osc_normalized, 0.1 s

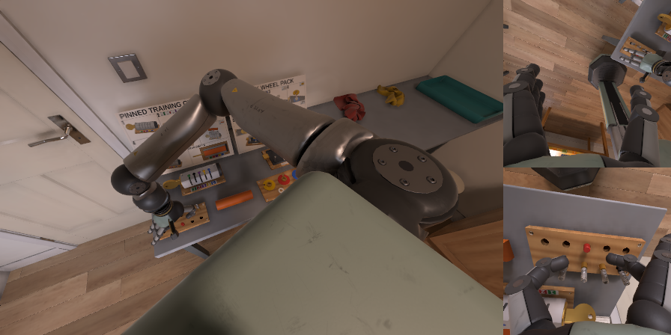R 426 33 47, 0 1 -100, 13 99 1, 51, tips 0 -35 131, 23 101 131, 0 33 133, -23 100 131. L 454 322 430, 0 0 -100, 0 -100 0, 126, tips 0 76 145, 23 -74 147, 0 -74 147, -23 -74 147. Base. Head -41 56. Camera 108 -45 690, 42 -37 -83, -66 -75 0

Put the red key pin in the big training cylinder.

[0.000, 0.000, 0.000, 0.000, 0.000, 0.000, 0.23, 0.000, 0.007, -0.015, 0.000, -0.006, 0.006, 0.000, -0.010, -0.016, 0.000, -0.009, 0.009, 0.000, 0.000, 0.000, 0.000, 0.000, 0.000, -1.00, 0.000, 0.000, 0.000, 0.000, 0.000, 0.000, 0.000, 0.000, 0.000, 0.000, 0.000, 0.000, 0.000, 0.000, 0.000, 0.000, 0.000]
